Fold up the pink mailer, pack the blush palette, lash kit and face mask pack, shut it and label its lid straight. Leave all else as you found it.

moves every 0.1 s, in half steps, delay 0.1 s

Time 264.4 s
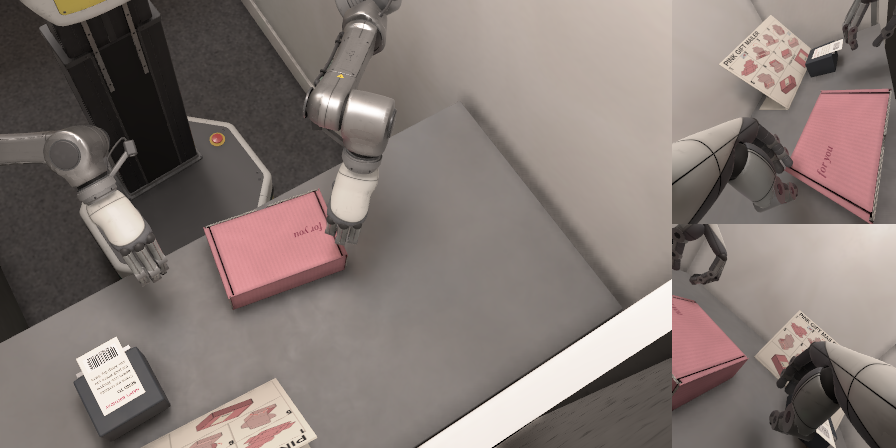C567 R435803358518594470562465429031t515527634i524575635m507575635r489576631e324778402 L517798378503599510522489597022t515468634i525431636m506431635r489430632e528768481

R531550545515440491500e486502533
R529536540508444480500e485502537
R524518532501452466500e486502540
R518498514495464455500e485500541
R506482492487482447500e487498542
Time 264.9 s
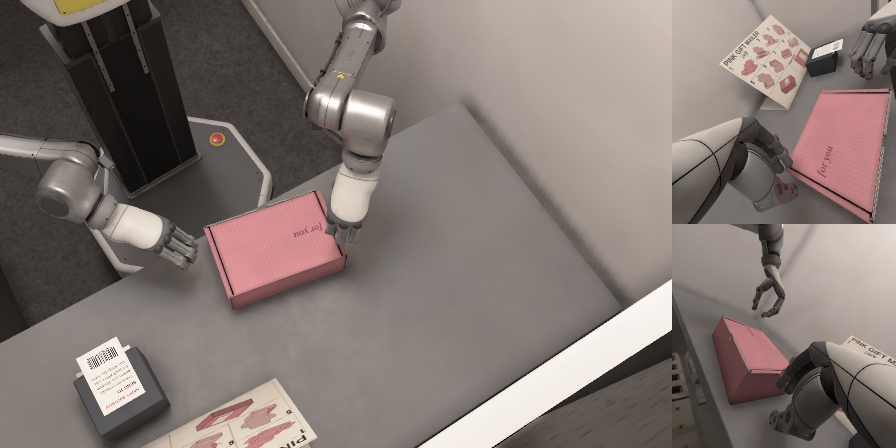C567 R444814368543590491583457465031t515527634i524575635m507575635r489576631e320779411 L517798378503599510522489597022t515468634i525431636m506431635r489430632e528768481

R489472465480500444500e487498542
R468468441475518446500
R446472423474536454500e489498541
R424480416476548464500e493498543
R410490415479556474500e495498539
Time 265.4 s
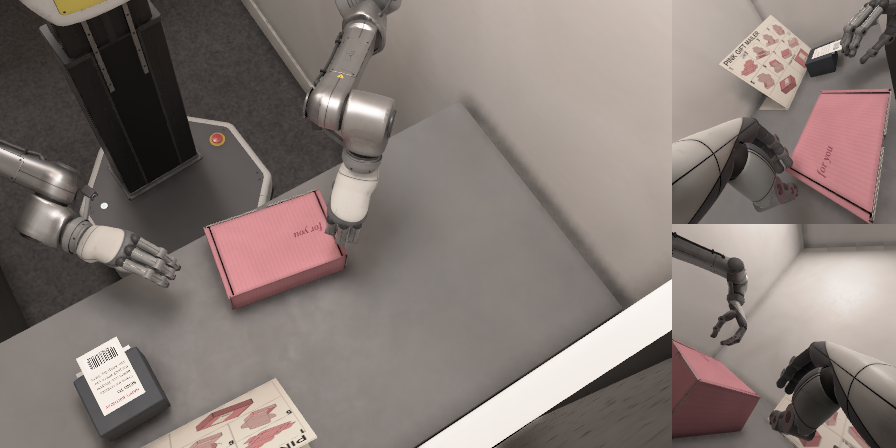C567 R437805353575557466550418471031t515527634i524575635m507575635r489576631e316778422 L517798378503599510522489597022t515468634i525431636m506431635r489430632e528768481

R401500422481558483500e496500535
R403508436486556492500e498500532 L499498502
R414512451490548498500e500500526
R430510466495538502500e502502522
R454508481497524503500e504502517
